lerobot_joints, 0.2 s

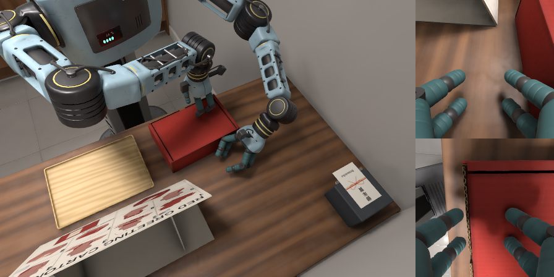R joints 97 3 -102 99 95 -78 108, 348 78 87, 1 0 -100, 98 -21 1, 44, tips 19 -30 131, 19 30 131, -19 30 131, -19 -30 131. L joints 68 27 -81 62 121 -66 8, 536 29 33, -16 -72 -68, -98 21 1, 41, tips 19 29 131, 19 -29 131, -19 -29 131, -19 28 131. Torso joints 634. Base. Camera 737 -270 774, -35 36 -87, 68 73 3
{"right_j1.pos": 97.4, "right_j2.pos": 2.7, "right_j3.pos": -101.9, "right_j4.pos": 99.4, "right_j5.pos": 94.9, "right_j6.pos": -77.6, "right_j7.pos": 107.5, "right_grip.pos": 40, "right_thumb_x.pos": 18.8, "right_thumb_y.pos": -30.4, "right_thumb_z.pos": 131.3, "right_index_x.pos": 18.6, "right_index_y.pos": 30.2, "right_index_z.pos": 130.7, "right_middle_x.pos": -18.6, "right_middle_y.pos": 30.4, "right_middle_z.pos": 130.7, "right_ring_x.pos": -18.6, "right_ring_y.pos": -30.4, "right_ring_z.pos": 131.1, "left_j1.pos": 67.5, "left_j2.pos": 26.7, "left_j3.pos": -80.9, "left_j4.pos": 61.6, "left_j5.pos": 120.5, "left_j6.pos": -66.3, "left_j7.pos": 8.0, "left_grip.pos": 37, "left_thumb_x.pos": 19.0, "left_thumb_y.pos": 28.7, "left_thumb_z.pos": 130.9, "left_index_x.pos": 18.6, "left_index_y.pos": -28.7, "left_index_z.pos": 130.9, "left_middle_x.pos": -18.6, "left_middle_y.pos": -28.9, "left_middle_z.pos": 131.1, "left_ring_x.pos": -18.6, "left_ring_y.pos": 28.5, "left_ring_z.pos": 131.0, "t1.pos": 633.9, "forward.pos": 0.0, "left.pos": 0.0, "turn_left.pos": 0.0}

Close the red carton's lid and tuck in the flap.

{"right_j1.pos": 98.5, "right_j2.pos": 4.3, "right_j3.pos": -100.4, "right_j4.pos": 100.6, "right_j5.pos": 96.5, "right_j6.pos": -78.9, "right_j7.pos": 107.0, "right_grip.pos": 18, "right_thumb_x.pos": 18.8, "right_thumb_y.pos": -17.0, "right_thumb_z.pos": 131.3, "right_index_x.pos": 18.6, "right_index_y.pos": 18.3, "right_index_z.pos": 131.3, "right_middle_x.pos": -18.6, "right_middle_y.pos": 17.6, "right_middle_z.pos": 131.3, "right_ring_x.pos": -18.6, "right_ring_y.pos": -17.7, "right_ring_z.pos": 131.2, "left_j1.pos": 71.1, "left_j2.pos": 27.2, "left_j3.pos": -81.7, "left_j4.pos": 62.1, "left_j5.pos": 121.2, "left_j6.pos": -67.9, "left_j7.pos": 9.9, "left_grip.pos": 28, "left_thumb_x.pos": 19.0, "left_thumb_y.pos": 23.9, "left_thumb_z.pos": 130.9, "left_index_x.pos": 18.6, "left_index_y.pos": -23.9, "left_index_z.pos": 131.0, "left_middle_x.pos": -18.6, "left_middle_y.pos": -24.0, "left_middle_z.pos": 131.1, "left_ring_x.pos": -18.6, "left_ring_y.pos": 23.6, "left_ring_z.pos": 131.0, "t1.pos": 633.4, "forward.pos": 0.0, "left.pos": 0.0, "turn_left.pos": 0.0}
